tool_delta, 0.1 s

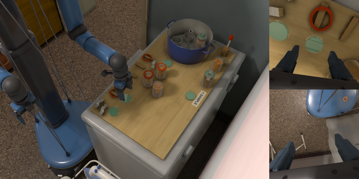R -490 1047 597, 0 100 0, 59 0 81, 94. L -54 1079 735, 11 99 -5, 45 0 89, 69. Base. Camera 2000, -1 82 57, 100 1 0

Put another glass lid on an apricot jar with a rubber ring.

R500500500 L501500505500500500495 B500500500
